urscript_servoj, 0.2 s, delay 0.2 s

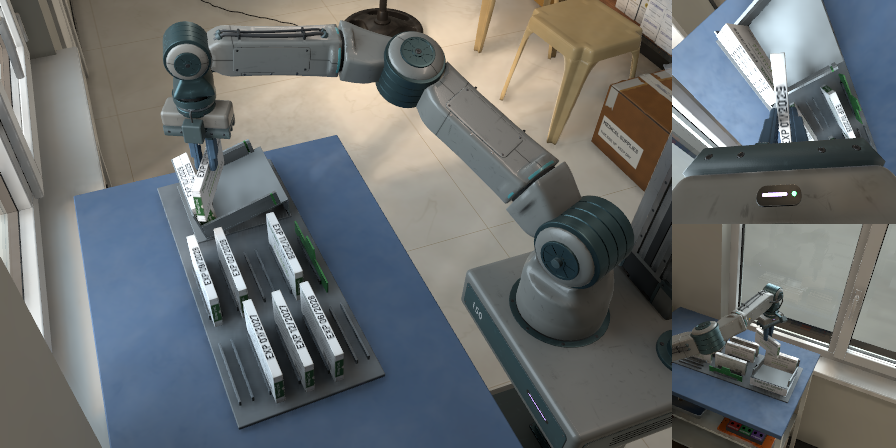R joints -111 -66 -96 60 -67 96 -74, 557 -405 192, 0 -1 -100, -91 42 -1, 15. Torso joints 524. Base. Camera 648 541 976, -23 -66 -71, -94 34 0
servoj([-1.9366, -1.1605, -1.6820, 1.0474, -1.1725, 1.6776, -1.2996])
rq_move(221)
set_torso([0.524])
set_base([0.000, 0.000, 0.0000])

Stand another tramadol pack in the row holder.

servoj([-1.9679, -1.2446, -1.6942, 0.8231, -1.2628, 1.6946, -1.9641])
rq_move(230)
